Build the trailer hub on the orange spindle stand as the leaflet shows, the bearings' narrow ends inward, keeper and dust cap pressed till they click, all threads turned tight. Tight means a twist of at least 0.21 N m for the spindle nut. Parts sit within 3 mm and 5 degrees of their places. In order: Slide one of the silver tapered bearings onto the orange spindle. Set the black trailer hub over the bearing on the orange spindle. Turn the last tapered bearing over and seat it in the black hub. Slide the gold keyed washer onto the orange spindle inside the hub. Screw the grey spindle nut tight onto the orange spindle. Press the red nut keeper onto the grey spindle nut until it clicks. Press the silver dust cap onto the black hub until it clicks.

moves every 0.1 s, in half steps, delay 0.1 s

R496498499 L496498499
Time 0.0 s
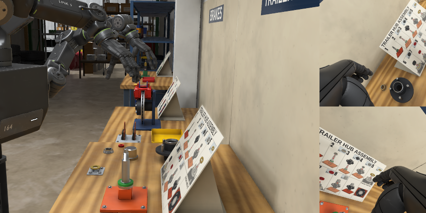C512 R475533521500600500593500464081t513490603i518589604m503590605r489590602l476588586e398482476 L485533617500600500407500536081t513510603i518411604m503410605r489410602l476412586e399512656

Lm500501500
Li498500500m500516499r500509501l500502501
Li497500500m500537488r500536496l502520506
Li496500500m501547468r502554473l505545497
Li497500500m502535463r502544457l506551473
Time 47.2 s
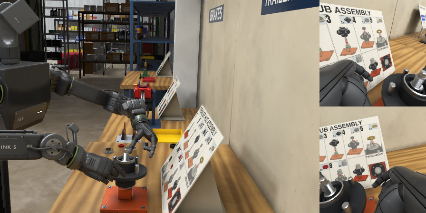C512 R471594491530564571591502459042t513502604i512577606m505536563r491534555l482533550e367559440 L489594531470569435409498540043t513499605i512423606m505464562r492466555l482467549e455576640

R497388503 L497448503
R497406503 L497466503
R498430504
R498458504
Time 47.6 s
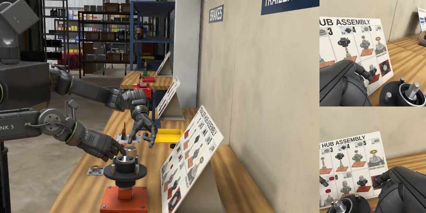C512 R471579491530564571591502459042t513502604i512577606m505536563r491534555l482533550e367555440 L489587532470569435409498540043t513499605i512423606m505464562r492466555l482467549e456574639

Re503492499
hold
hold
hold
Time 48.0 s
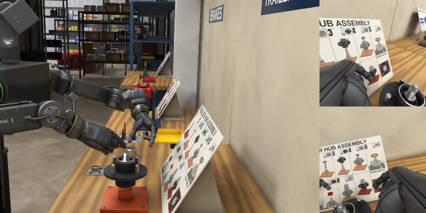C512 R471576491530564571591502459042t513502604i512577606m505536563r491534555l482533550e367554440 L489587532469569435409498540043t513499605i512423606m505464562r492466555l482467549e456573639

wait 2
Lt499501500i500498500
Lt499505500i500494500
Lt500509499i501491499
Lt500510498i500491498
Li500494498
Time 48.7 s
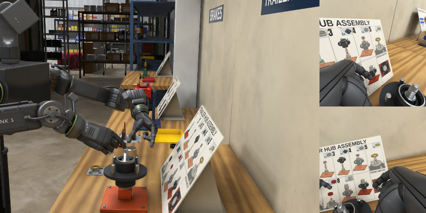C512 R471576491530564571591502459042t513502604i512577606m505536563r491534555l482533550e367554440 L489587532469569435409498540054t513505604i513416605m505464562r492466555l482467549e456573639

Li500497499
hold
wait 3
Rt500498500i501502500m500500503
Rt500495500i503506500m499504518
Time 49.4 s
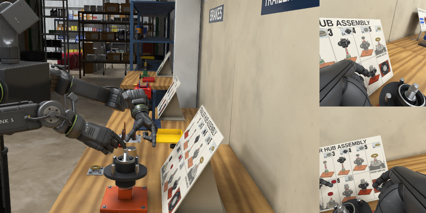C512 R471576491530564571591502459042t513502604i512577606m505536563r491534555l482533550e367554440 L489587532469569435409498540061t512511603i513411604m505464562r492466555l482467549e456573639

Rt500491500i505509499m499523536
Rt500490499i506509499m500544537
Ri503506499m501547523
Ri503503499m501530506
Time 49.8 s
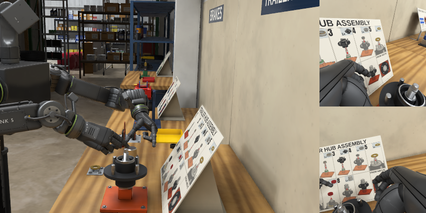C512 R471576491530564571591502459073t513492604i518588605m504567603r491534555l482533550e367554440 L489587532469569435409498540061t512511603i513411604m505464562r492466555l482467549e456573639

Rm501515500
Rt500499500
hold
Ri500503499
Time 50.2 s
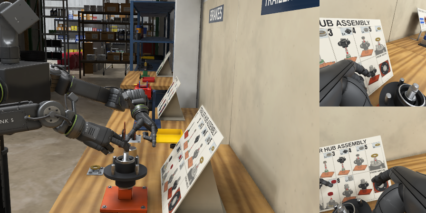C512 R471576491530564571591502459081t513489603i520586605m506590606r491534555l482533550e367554440 L489587532469569435409498540061t512511603i513411604m505464562r492466555l482467549e456573639

B500501503
B498504511
B496508522
B494512534
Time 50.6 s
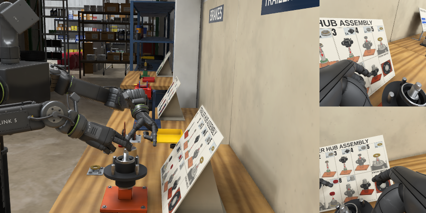C512 R473577496527564572593502462081t513490603i520588605m506590605r491534555l482533550e371554442 L490587537472570434407498537061t512511603i513411604m505464562r492466555l482467549e453573645

B493515545
B491518554
B489521561
B488523568
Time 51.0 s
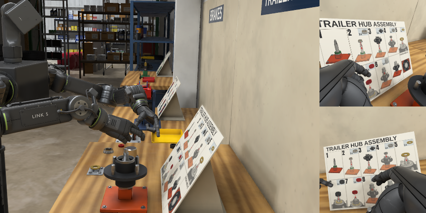C512 R482576524516564575597502477081t513490603i520588605m506590605r491534555l482533550e389554454 L492587567482569430403498522061t512511603i513411604m505464562r492466555l482467549e438573667

R496498502 B487524573
B486526577
B486527579
B486526579
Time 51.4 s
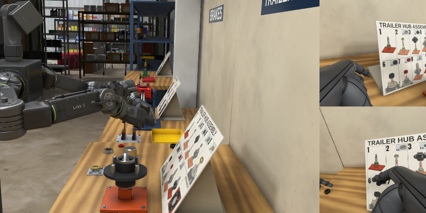C512 R485576560501564577600502497081t513490603i520588605m506590605r491534555l482533550e406554470 L487587604496569428400498503061t512511603i513411604m505464562r492466555l482467549e418573688

B486526577
B487525573
B488523568
B489521562
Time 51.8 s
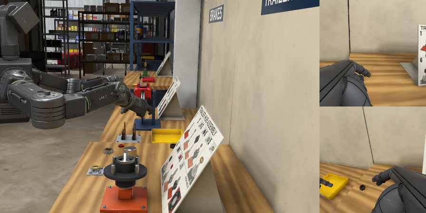C512 R480576606481564574597502522081t513490603i520588605m506590605r491534555l482533550e427554502 L470587649515569429403498478061t512511603i513411604m505464562r492466555l482467549e379573715

B491518554
B492515544
B494512534
B496508523
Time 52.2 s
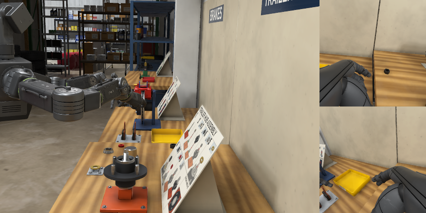C512 R471576630471564571593502535081t513490603i520588605m506590605r491534555l482533550e434554520 L456587672524569432407498464061t512511603i513411604m505464562r492466555l482467549e356573724

B498504512
hold
hold
hold
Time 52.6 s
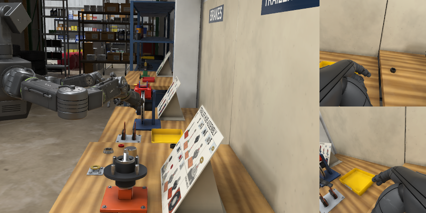C512 R470576634470564571593502537081t513490603i520588605m506590605r491534555l482533550e435554523 L454587675526569433407498462061t512511603i513411604m505464562r492466555l482467549e353573725

hold
L496498501
hold
hold
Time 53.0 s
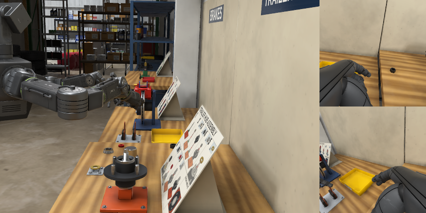C512 R470576633470564571593502537081t513490603i520588605m506590605r491534555l482533550e435554523 L454587675526569433407498462061t512511603i513411604m505464562r492466555l482467549e353573725

hold
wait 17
R498488501 L497502493504504499500t500491501i500509500l501501501
R496476501 L496508484508508499500t500487497i500516492
R497454503 L496516469514516499500t500484490i500515489
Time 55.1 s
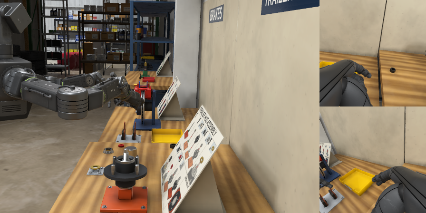C512 R470575633470564571593502537081t513490603i520588605m506590605r491534555l482533550e435554523 L454588674525570433407499464048t513503603i513422603m505464562r492466555l482467550e353573725

R498438505 L495522455521522498500t501487495i500507499
R500438504 L494528442527528498500t501484498i501512499m500500498r500500498l500500498
R499450503 L493534434533532497500t500500496i500501497m500500501r500501500l500499500
R499468503 L493536429535536497500t500495498i501507497m500500499r500500499l500500499
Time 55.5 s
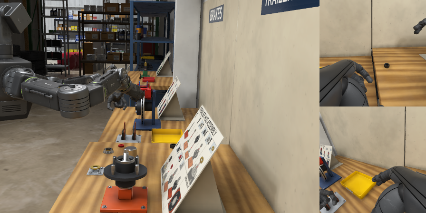C512 R471566634470564571593502537081t513490603i520588605m506590605r491534555l482533550e436552524 L453592666517579441403503477025t513487597i513435597m505464561r492466554l482467549e358573723

R496484501 L494538427537536496500t501485496i502514496m500500498r500500498l500500498
L494540425537538496500t500504497i500496498m500500501r500500501l500500501
L494540425537538496500t500499498i500501496m500500501r500500501l500499500
L492538426535538497500t500502496i499497497m500500502l500500501
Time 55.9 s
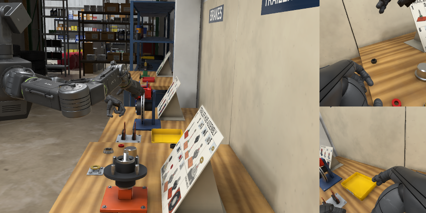C512 R471565634470564571593502537081t513490603i520588605m506590605r491534555l482533550e437552525 L453599655508589455400508499023t513486594i514436593m505464562r492466555l482467549e365573718

L492538426535536497500t500502497i500497498r500500501l500500501
L491540424537536496500t499509499i499491501
L491540424537536496500t499509501e552484453
L491540424537538496500
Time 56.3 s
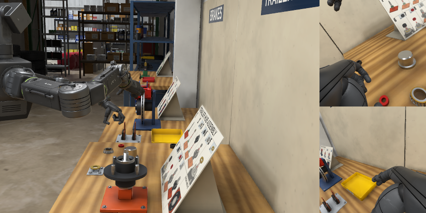C512 R471565634470564571593502537081t513490603i520588605m506590605r491534555l482533550e437552525 L452606643502596473402508520032t513491592i513430593m505464562r492466556l482467550e373572711

L492540426535536497500
L491536430533534497500
L490534437532530498500
L493526449525526497500
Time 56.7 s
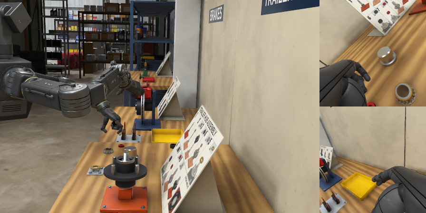C512 R471565634470564571593502537081t513490603i520588605m506590605r491534555l482533550e437552525 L451612633500599490407504538034t513492592i513429593m505464562r492466556l482467550e379570705

L494518464518518497500
L494510479
L496504489506506500500
hold
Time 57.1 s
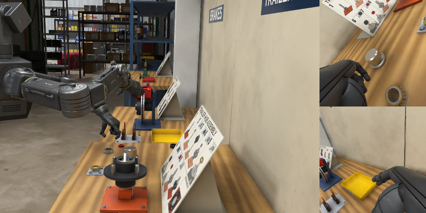C512 R471565634470564571593502537081t513490603i520588605m506590605r491534555l482533550e437552525 L450615628501600500412501547034t513492592i513429593m505464562r492466556l482467550e383569699

hold
hold
hold
L495508498
L493520494
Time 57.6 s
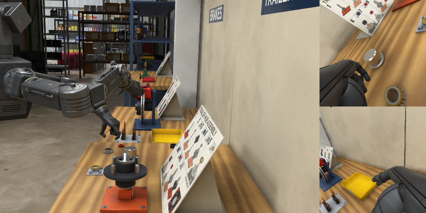C512 R471565634470564571593502537081t513490603i520588605m506590605r491534555l482533550e437552525 L450616627500600501412500548034t513492592i513429593m505464562r492466556l482467550e383569698

L489540489498500501500
L488556486
L487562488
L490558491
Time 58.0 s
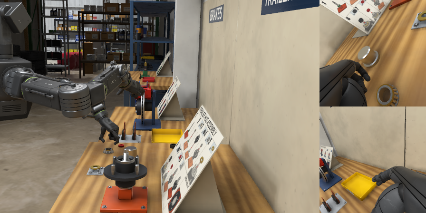C512 R471565634470564571593502537081t513490603i520588605m506590605r491534555l482533550e437552525 L449623625500600500412500548034t513492592i513429593m505464562r492466556l482467550e383574697

L492548497
L495536498
L496524500
hold
